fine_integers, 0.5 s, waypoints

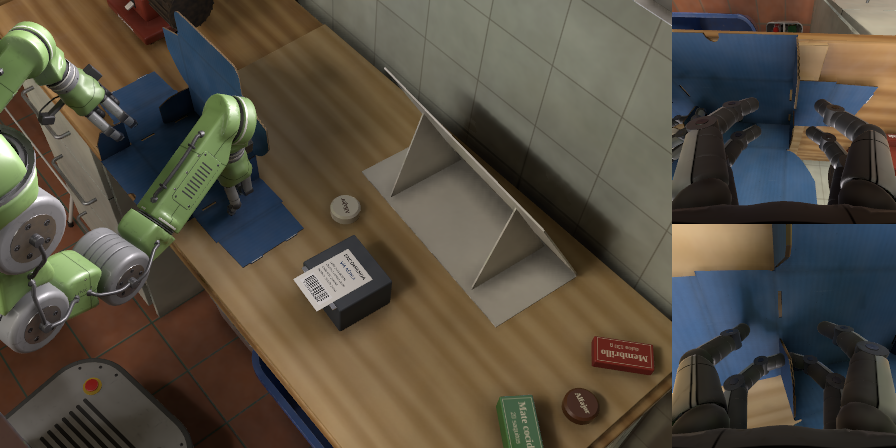R 494 -100 43, 5 24 -97, 16 96 24, 75, tips 18 -46 147, 18 46 147, -18 9 139, -18 -6 138. L 438 137 113, 41 -12 -91, 19 98 -5, 61, tips 18 41 147, 18 -36 146, -18 -36 146, -18 36 146. Base. Camera -92 -913 1298, 43 39 -82, 67 -75 0
49393,-9967,4268,2631,30822,3773,7531,1799,-4565,14686,1842,4567,14665,-1842,853,13891,-1842,-561,13812,43824,13715,11269,2422,26989,-1237,6141,1826,4145,14650,1842,-3596,14612,-1842,-3586,14606,-1842,3583,14616,0,0,0

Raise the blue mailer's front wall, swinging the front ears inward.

49298,-10022,3710,2656,30922,3789,7527,1803,-4585,14685,1842,4574,14725,-1842,-761,13056,-1842,850,13105,41689,15220,6715,2279,23842,-1502,7445,1826,4504,14666,1842,-4615,14686,-1842,-4551,14625,-1842,4516,14662,-2,7,5
